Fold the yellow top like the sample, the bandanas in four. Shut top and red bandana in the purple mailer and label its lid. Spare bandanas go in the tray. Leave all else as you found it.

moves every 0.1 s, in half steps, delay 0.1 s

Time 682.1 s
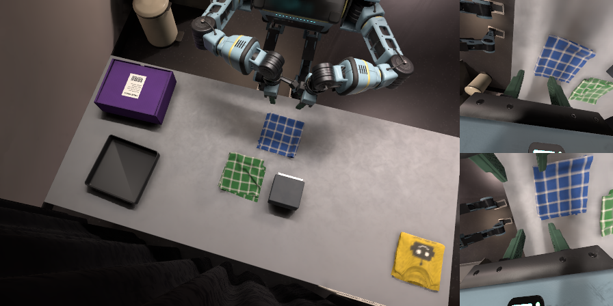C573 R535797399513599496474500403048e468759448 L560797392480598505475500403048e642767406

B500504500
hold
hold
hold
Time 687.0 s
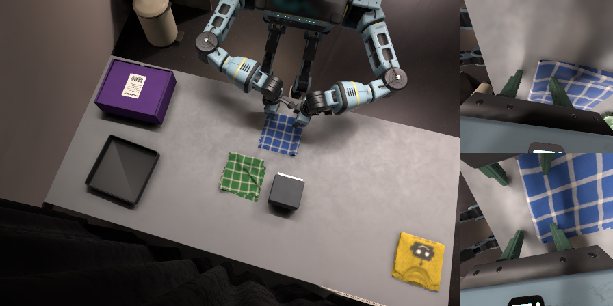C573 R538835398515599496466501406055e468779446 L563836390481598508466501406055e647787406

R504504513502494499500 L505504519502494499500
R504504513502494499500 L505504519502494499500
R504504513500494500500 L505504519502494499500
R504504513502494499500 L505504519502494499500
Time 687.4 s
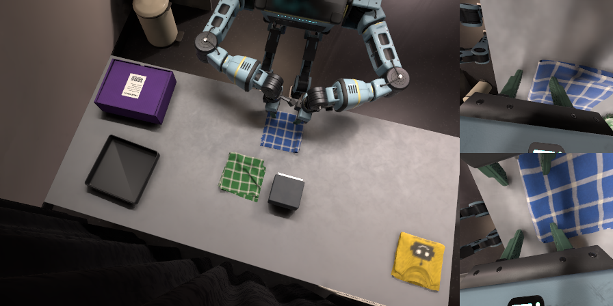C573 R539835401515599497470501405055e467779446 L564836393480598507470501405055e649787407

R503502510502496499500 L504504513
L502504508
hold
hold
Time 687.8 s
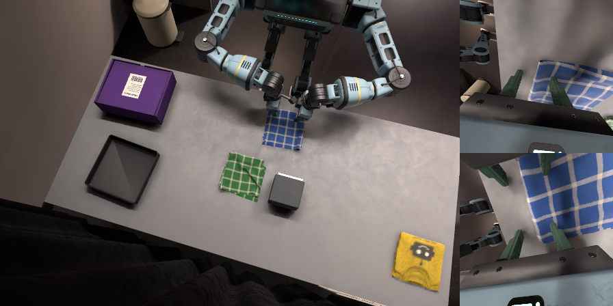C573 R540835403515599497473501404055e467779446 L564836396480598507473501404055e650788408

hold
B496500500
B483500500
B468500500
L505504509 B458499500
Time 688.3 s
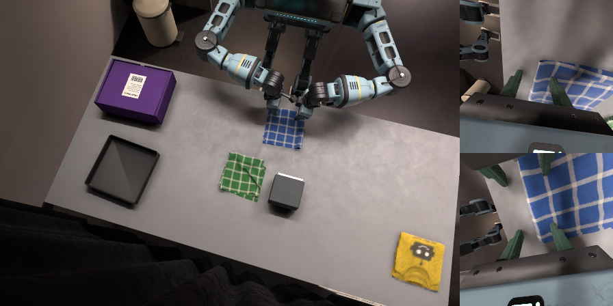C573 R541835406515599497473501404055e467779449 L565836399480598507473501404055e651788410

B458499500
B468500500
R499504496 B485500500
hold
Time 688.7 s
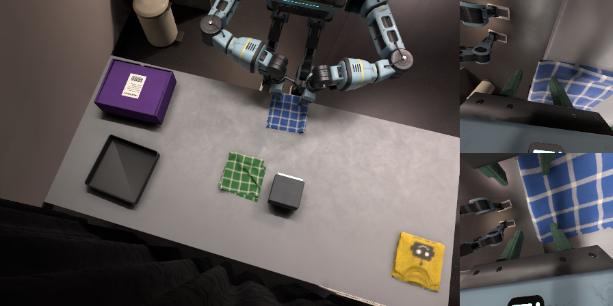C573 R545835423515599497473501404055e472780465 L570836416480598507473501404055e655788426

hold
hold
hold
hold
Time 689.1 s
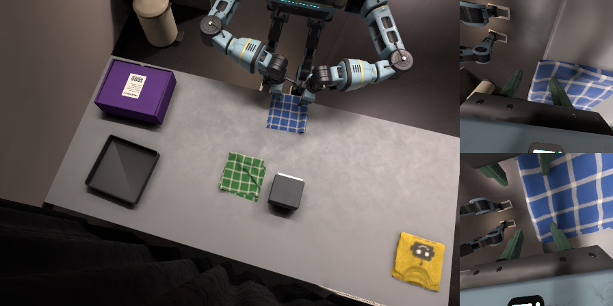C573 R545835422515599497473501404055e472779465 L570836415480598507473502404055e655788427

hold
R500502500496500501500 L500502500496500501500
R501502502492500502500 L501502502492500502500
R501502502490500503500 L501504502490500503500
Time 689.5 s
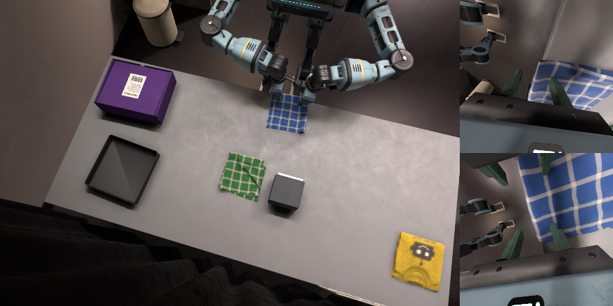C573 R545835422515599495473499404055e472779466 L570836415479598505473499404055e656788427

R501504504487500504500 L501504502487500504500
R501504504481500505500 L501504504481500505500
R502504506479500506500 L502504506477500506500
R502506506477500506500 L501506504477500506500
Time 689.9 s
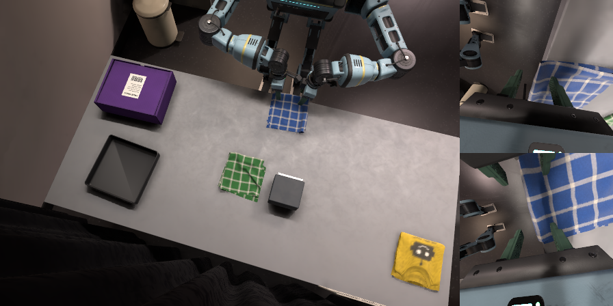C573 R545836423511598483473487405055e470778466 L570836416476597493473487405055e658788428

R501506504476500505500 L502506501477500506500
R501506504476500505500 L502506501475498507500
R501506504475500507500 L501506504475498507500
R501506504475500507500 L501506504475500507500
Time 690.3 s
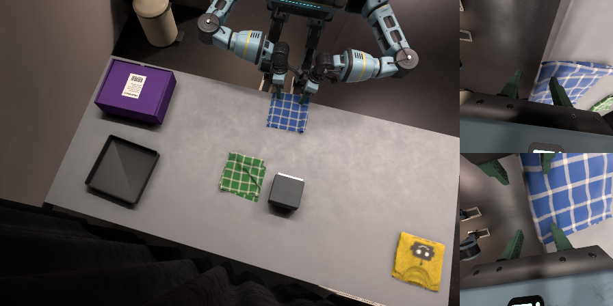C573 R545837424507594466474469409055e469778467 L570838417472593476475468409055e662790429

R502506501477500506500 L501506502475500507500
R500508500477500506500 L500508500477500506500
R500506500475500507500 L500506500477500506500
R501506502475500507500e513502494 L500506500475500507500
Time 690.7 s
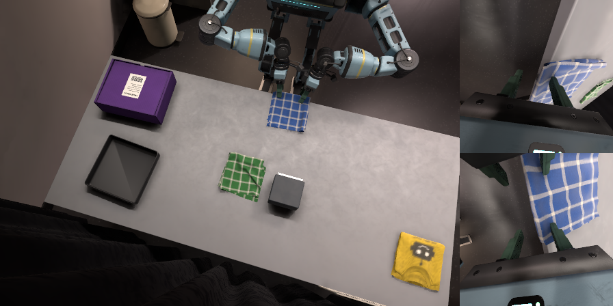C573 R545839424502586449476451416055e469779467 L570839417467585460476451416055e664792431

R501506502475500507500 L500506500475500507500
R500506500477500506500 L500506500477500506500
R501506502479500506500 L500506500477500506500
R501504502481500505500 L500504500479500506500e504514505
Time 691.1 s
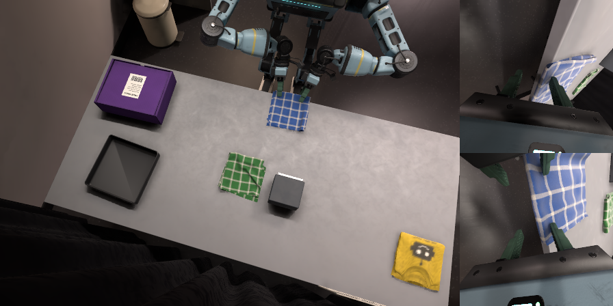C573 R545840424498575434479435426055e471780466 L570840417463575445479436426055e666796432

R500504500483500505500 L501504502483500507500
R500504500487500504500 L500502500487500504500
R500502500490500503500 L500502500492500502500
L500502500496500501500
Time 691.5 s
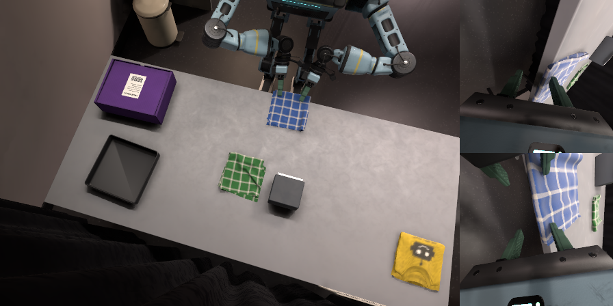C573 R546840424496567426482427435055e474782465 L570841417460566436481426435055e666799434

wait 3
L500500500
hold
R498498494 L498496494
R497494488 L497494488
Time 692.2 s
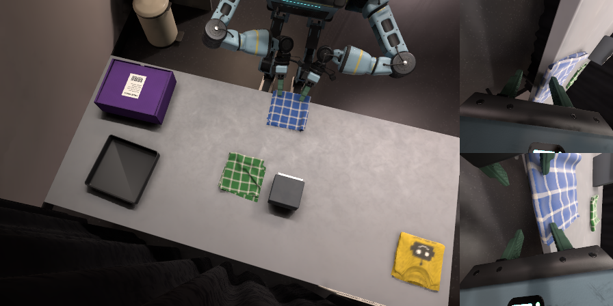C573 R545840424495566425482426436055e474783465 L570841417460566436482426436055e666800434

R496496487 L496496485
R496502487 L496502487
R497508490 L497506490
R499510496 L499508496
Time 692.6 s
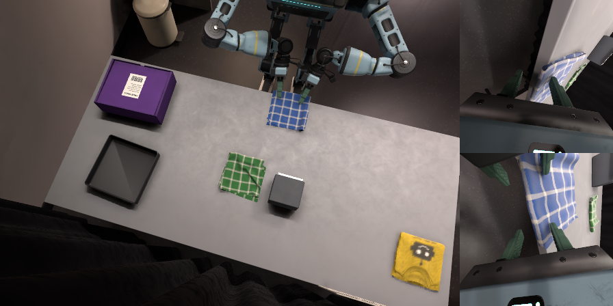C573 R545840421495566425482426436055e473782465 L570840414460566436482426436055e666799434

L500506500
R501504502 L501504502
R502504508 L502504506
R504504513 L504504513
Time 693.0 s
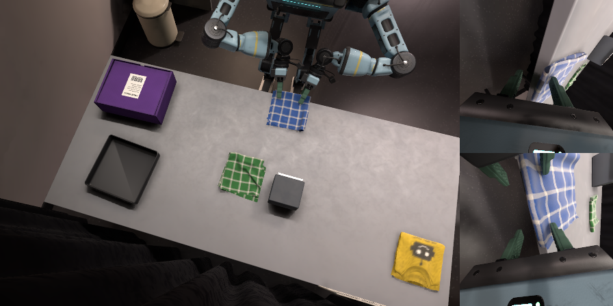C573 R545841421495566425482425436055e473783465 L569841414460565435482425436056e666800434

R504504515e505496496 L505504517
R504504515 L504504515
hold
hold
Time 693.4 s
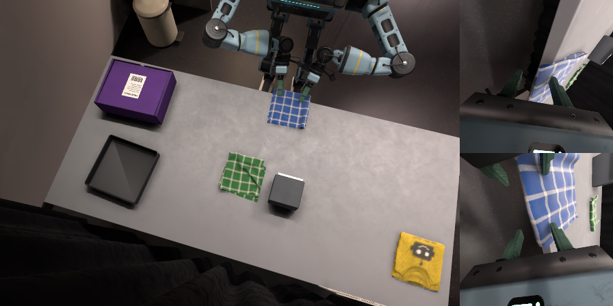C573 R545841424495566425482425436055e474782465 L570841417460565435482425436056e666801434

R501504502
hold
R501504502501502502500 L501504502500500500500
R500506500493502504500 L500506500492500502500
R499508498485500504500 L501508498485500504500
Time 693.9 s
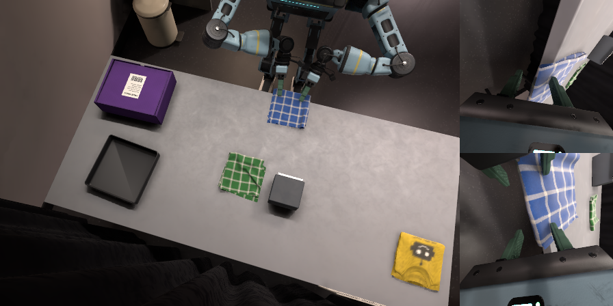C573 R545841424494565424482424437055e475782464 L570841417460564434482424437055e666801434

R499508498481500505500 L499508498481500505500e500516506
R499508496483500505492 L499506496481498505490
R498502494488500503500 L498502494
R499498496 L498498494496500501481
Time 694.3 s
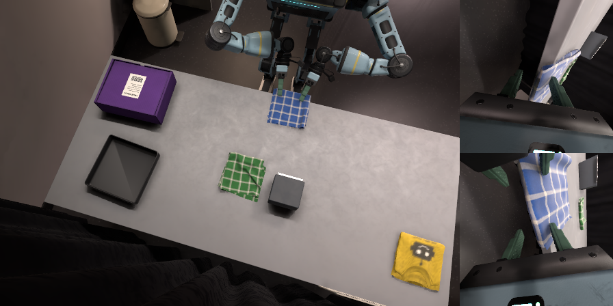C573 R545841423492553416485415449048e478785463 L570841416458552426486415449049e666805435

R499500496502500499492 L501500496
R498496494 L501504498504500499490
R499498496502500499492 L499500496
R498496494502500499500 L499504498506500498490
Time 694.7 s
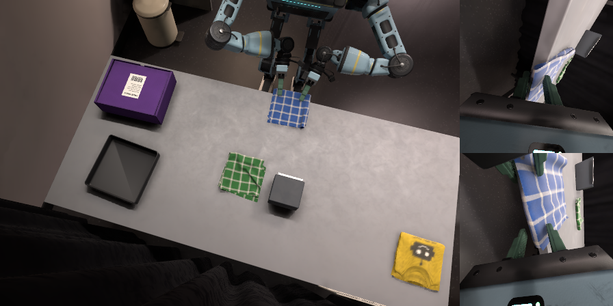C573 R545839422492552415486415449034e478784463 L569839415457551425486414450029e666804435

R498496494502500499492 L499500496
R498492494502500499500 L499502498504500499490
R499494496502500499492 L499498496
R499490496 L501498498503500497494
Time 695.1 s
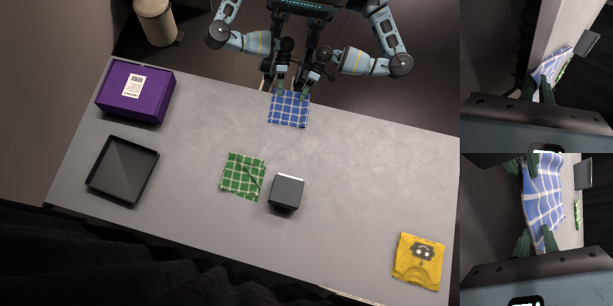C573 R545838421492552415485415449019e477783463 L569837414457551425487415450012e666803435

R499490498502500499492 L501494498503500497494
R499490496 L500496494502500499500
R499494496500500500496
hold
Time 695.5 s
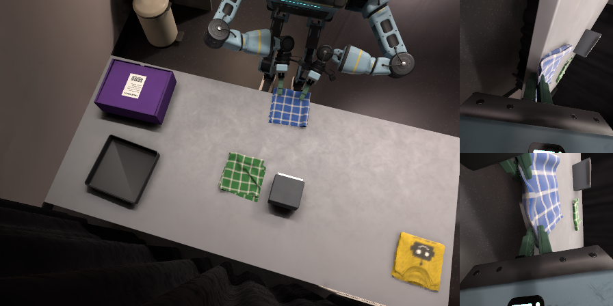C573 R544835421492553416485416448005e476782464 L569836415457553426485416448005e666802434

R500502500500500500497
hold
hold
L499500498500500500500
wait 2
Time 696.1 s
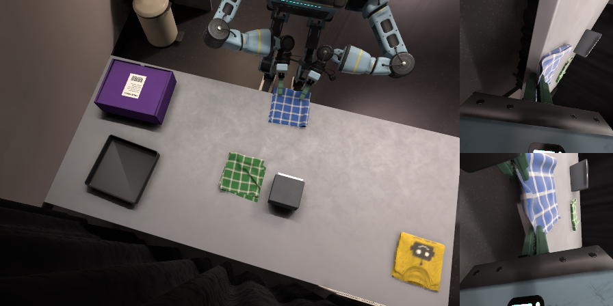C573 R544835420492552415485415450003e476781463 L569836415457553426485416448004e666802434

L499502498
L500500500
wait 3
R501506502504500501540 L499502498500500500540
R499506504504500501540 L499500496500500500540
R501502504502500499520 L500498494500500500527
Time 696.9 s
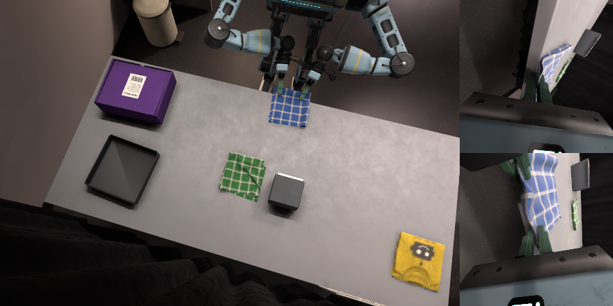C573 R544835421491553416486415448018e476781463 L569836415457553426485416448011e666802434

R501500504 L501494496
R502498506500498500492 L500492500498500501477
R502494506 L501488502
R499488502500498500492 L500482500500500500483
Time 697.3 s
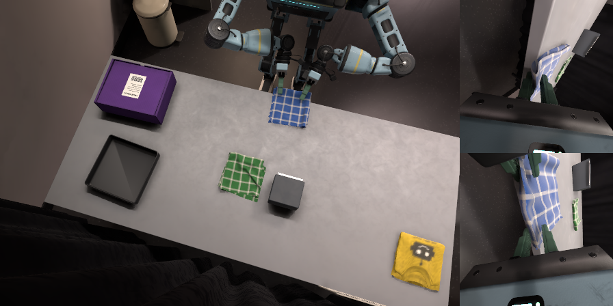C573 R545835422492553416486416448022e476781463 L569835414457552426486415449010e667801434

R499478498502500499500 L501472498
R498468494504500499494 L498464494502500499500
R496454487504500499500 L497452488504498499500
R495442481504500499497 L495442483506500498500
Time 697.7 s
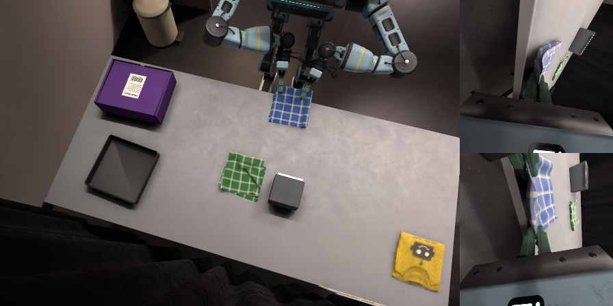C573 R544829421493555417486417447007e475778464 L569828413458553426486416448003e667798433

R492440479506500498500 L492442479506500498500e494454487
R492446477506500498497 L492446477506500498500e492454488
R489450476506500498500 L489448476506500498500
R489450474506500498500 L489450474506500498500
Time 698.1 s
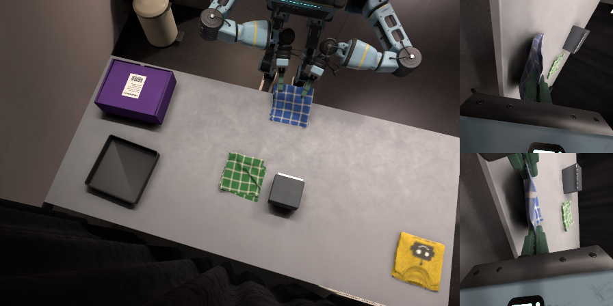C573 R543817417493558419485419443003e472770466 L568816408459556429485418445003e665789431

R488450472506500498500 L487450475506500498500
R489450474506500498500e489464511 L487450475506500498500e492482492
R487450475506500498500 L487450475506500498500e490464493
R487450475506500498500 L487450475506500498500
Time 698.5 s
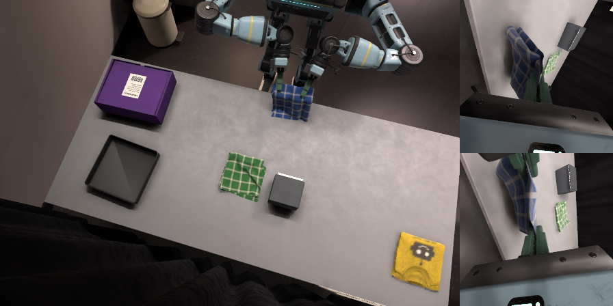C573 R540806411494562421484422440003e469763468 L565805403459560431484421441003e663783429

R487450475506500498500 L485450475506500498500
R485450475506500498500 L485450477508500498500
R486448479506500498500 L486448481506500498500
R486448485506500498500 L486446487506500498500
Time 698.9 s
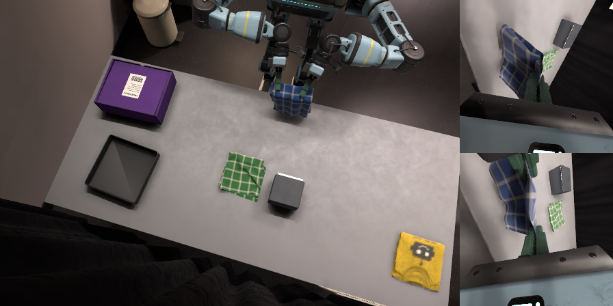C573 R537795406495565424483425436003e467757471 L562794397460564434483424437003e659775427

R485446492506500498500 L488446493506500498500
R486446496506500498500 L486446496
R485446498 L485446498504500499500
R485448500504500499500 L485448500506500498500
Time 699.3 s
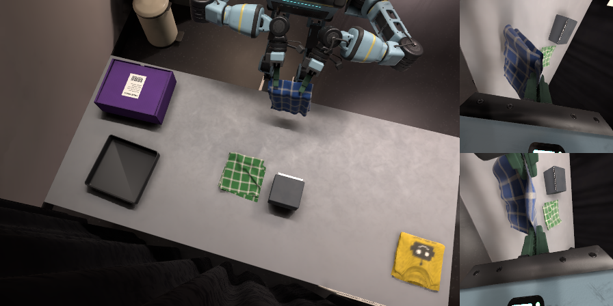C573 R534783404496568427482428433003e466752473 L559782396461566436482427435003e654769426

R486454502504500499500 L486454502
R488462501504500499500e497476513 L488462503502500499500e482470501
R490470501 L490470503502500499500
R494478502502500499500 L494478502
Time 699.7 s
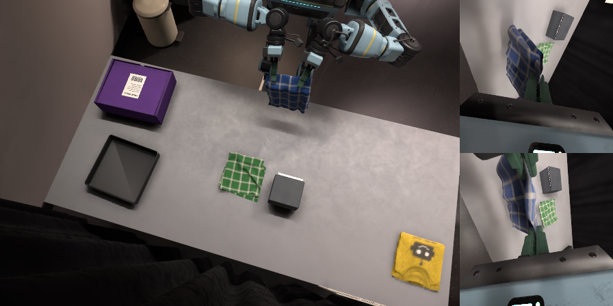C573 R531774404496570429481430431003e465748476 L556773396461568438481429433003e650762426

R496488501 L496488501
hold
hold
hold
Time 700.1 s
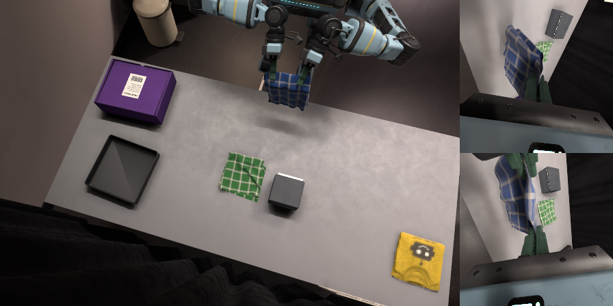C573 R531772405497571429481430431003e464746477 L555771397461569438481429432003e648760426

L500502500502500499500
hold
L500500500
hold
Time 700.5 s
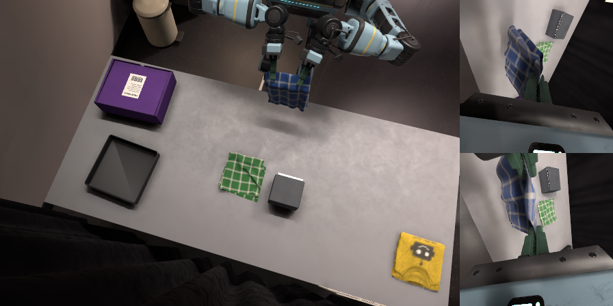C573 R530772405497571429481430431003e464746477 L555771396462569439481429432003e648760426

hold
hold
hold
B501498500
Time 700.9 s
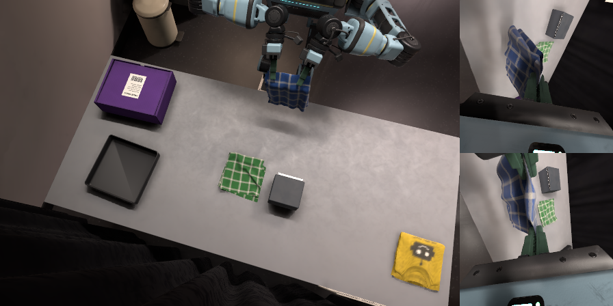C573 R531772405497571429481430431003e464746477 L555771397462569439481429432003e648760426

B503495500
B505491500
B506489500
B508486500
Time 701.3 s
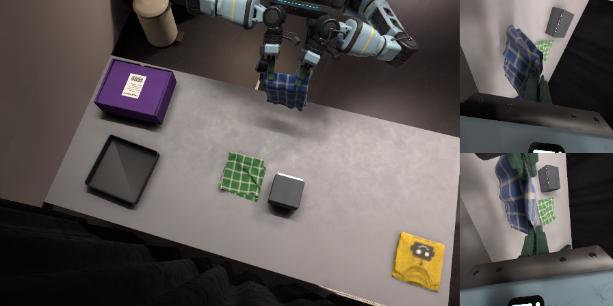C573 R528772404496571429481430431003e462746476 L553771396461569439481429432003e646760425

B510484500
B511481500
B512478500
B513476500
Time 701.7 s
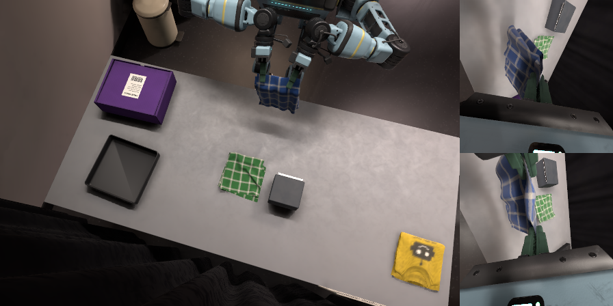C573 R519772402496571429481430431003e454746474 L544771394461569439481429432003e638760423

B515474501
B516472501
B517470500
B518468500
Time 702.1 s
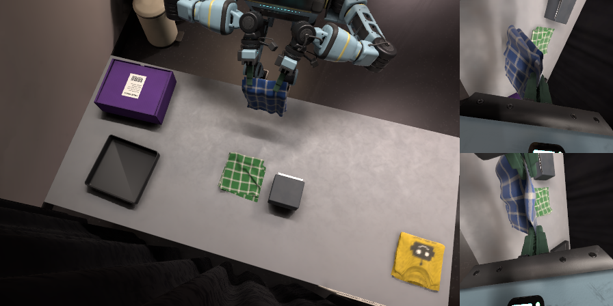C573 R507772398497571429481430431003e442746471 L532771390462569439481429432003e626760420

B519466500
B520464500
B521463500
B521463501
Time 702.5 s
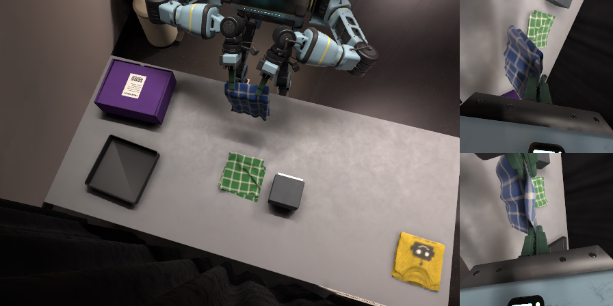C573 R490772394497571429481430431003e426746467 L515771386462569439481429432003e610760416

B521462501
B522461500
R500500500 B523460500
B523460500
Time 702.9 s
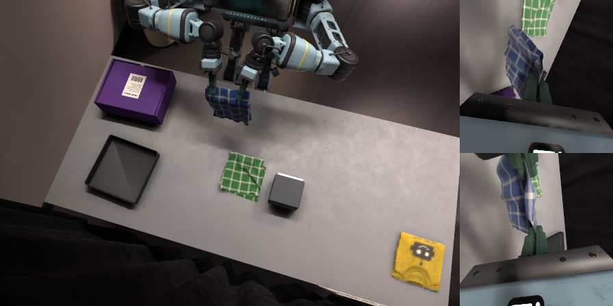C573 R472772390497571429482430431003e407746462 L497771382462569439481429432003e591760412

B522460500
B522460500
B522461501
B522461501
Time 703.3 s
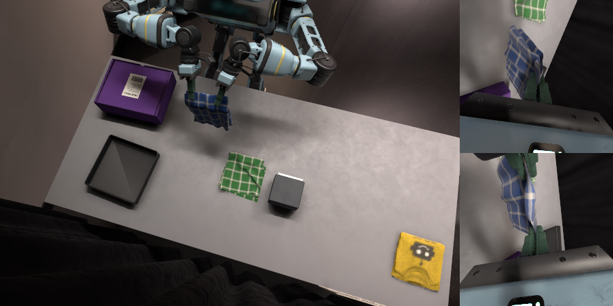C573 R452772385497571429482430431003e388746458 L477771377462569439481429432003e572760407

B522462500
B521463500
B520464500
B519465500
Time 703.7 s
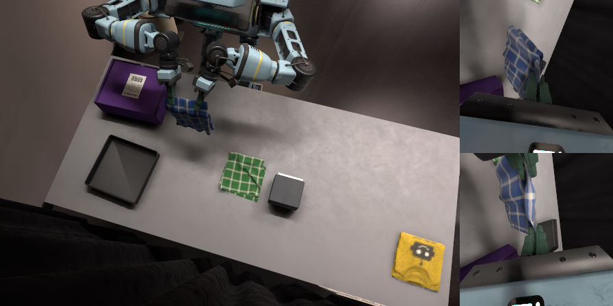C573 R434772380497571429482430431003e370746453 L459771372462569439481429432003e554760402

B519467500
B518469501
B516471501
B515473500
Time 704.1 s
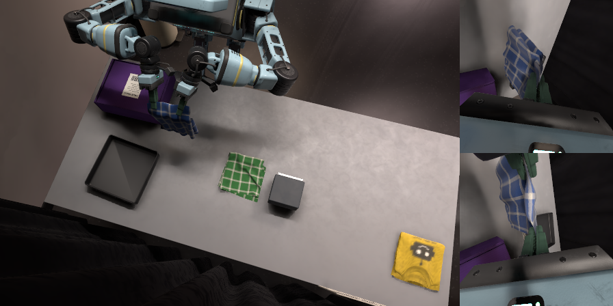C573 R419772376497571429482430431003e354746448 L443771368462569439482429432003e538760398

B514475500
B513477500
B512479500
B510482500
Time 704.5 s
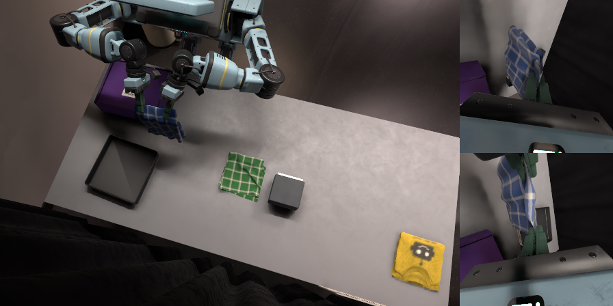C573 R407772373497571429482430431003e341746445 L432771365462569439482429432003e525760395

B508485500
B507488500
B506491500
B504493500
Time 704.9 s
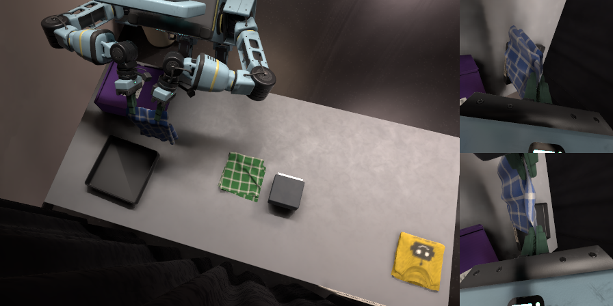C573 R400772371497571429482430431003e334746443 L425771363462569439482429432003e518760393

hold
hold
B500499500
B501498500
